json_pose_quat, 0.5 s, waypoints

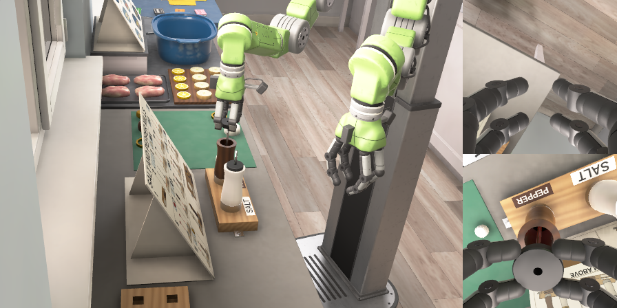R 471 82 201, -2 -2 -100, 53 85 -2, 23, tips 19 -22 130, 18 17 129, -18 18 129, -18 -20 130. L 384 502 287, 0 0 -100, -26 97 0, 21, tips 18 18 147, 18 -18 147, -18 -18 146, -18 18 147. Base. Camera 994 1253 887, -36 -78 -51, -92 37 8
{"right": {"position": [0.471, 0.082, 0.201], "rotation": [0.006, -0.277, -0.961, 0.011], "gripper": 0.023, "thumb": [0.019, -0.022, 0.130], "index": [0.018, 0.017, 0.129], "middle": [-0.018, 0.018, 0.129], "ring": [-0.018, -0.020, 0.130]}, "left": {"position": [0.384, 0.502, 0.287], "rotation": [0.002, 0.132, -0.991, -0.001], "gripper": 0.021, "thumb": [0.018, 0.018, 0.147], "index": [0.018, -0.018, 0.147], "middle": [-0.018, -0.018, 0.146], "ring": [-0.018, 0.018, 0.147]}, "base": [0.000, 0.000, 0.000]}

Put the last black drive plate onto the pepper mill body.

{"right": {"position": [0.471, 0.082, 0.153], "rotation": [0.004, -0.277, -0.961, 0.009], "gripper": 0.020, "thumb": [0.019, -0.022, 0.129], "index": [0.018, 0.014, 0.128], "middle": [-0.018, 0.015, 0.128], "ring": [-0.018, -0.015, 0.128]}, "left": {"position": [0.384, 0.502, 0.288], "index": [0.018, -0.019, 0.146], "middle": [-0.018, -0.017, 0.146]}}
